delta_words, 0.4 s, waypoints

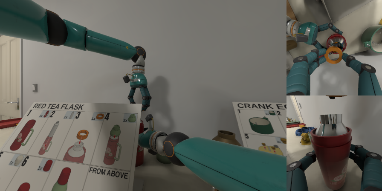R -32 174 431, -50 20 84, 86 -1 52, 70, tips 0 -47 145, 12 40 146, -12 40 146. L -22 52 435, 0 100 0, -75 0 66, 38, tips 0 27 145, 12 -27 147, -12 -27 146. Base. Head 41 0. Camera 291, 0 0 100, 100 0 0

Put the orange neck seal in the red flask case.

R right 1 down 2 away 1 tipnear 1 cw 1 close 14t500532495i500475494m500475494 L left 16 down 12 near 2 tipaway 0 close 15t500488497i500510498m500509498 B500500500 E500500
